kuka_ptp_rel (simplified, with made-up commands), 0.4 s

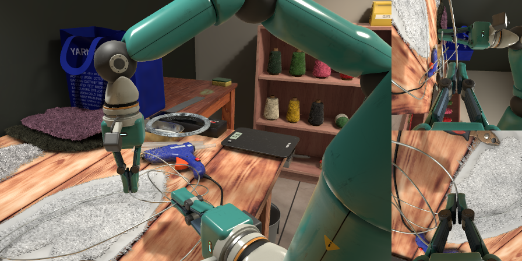R joints -10 56 66 -18 63 -72, 605 -103 119, -2 7 -100, 100 1 -2, 1. L joints 11 52 125 -70 -72 -98, 506 22 159, 51 -86 0, 0 0 100, 1. Torso joints 523. Camera 504 452 446, -5 -93 -37, -100 6 -2

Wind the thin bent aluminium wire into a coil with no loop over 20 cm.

R: PTP_REL {A1 2.61, A2 -2.45, A3 2.98, A4 -3.50, A5 0.77, A6 33.24}
R: GRIP(0.2)
L: GRIP(0.0)
